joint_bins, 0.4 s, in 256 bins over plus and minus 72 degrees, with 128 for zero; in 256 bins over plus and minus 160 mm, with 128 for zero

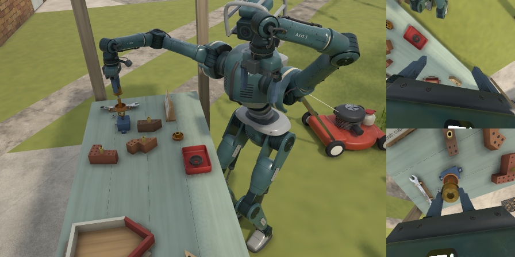R joints 118 57 -107 74 -77 101 -122, 505 -413 223, 0 0 -100, 67 75 0, 38. L joints -8 140 37 86 141 -109 26, 355 311 434, 0 0 -100, 0 100 0, 110. Torso joints 374. Base. Camera 1053 874 919, -50 -65 -57, -77 63 -4

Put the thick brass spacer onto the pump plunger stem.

124 130 128 131 127 124 129 76 128 128 128 128 128 128 128 255 128 128 128 128
